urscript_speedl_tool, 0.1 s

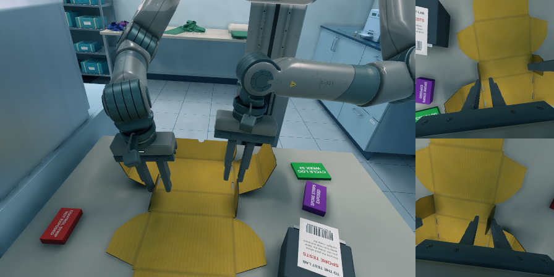R -106 431 428, 12 98 17, -99 11 6, 35. L 82 392 435, -7 100 0, -100 -7 5, 25. Base. Camera 488, 2 55 84, 100 -4 0

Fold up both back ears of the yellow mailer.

speedl(in_tool([0.030, 0.050, -0.007, -0.25, -0.54, 0.02]), a=5) # right
rq_move(185) # right
speedl(in_tool([-0.224, -0.011, -0.008, 0.09, 0.05, -0.01]), a=5) # left
rq_move(224) # left
set_base([0.000, 0.000, 0.00])
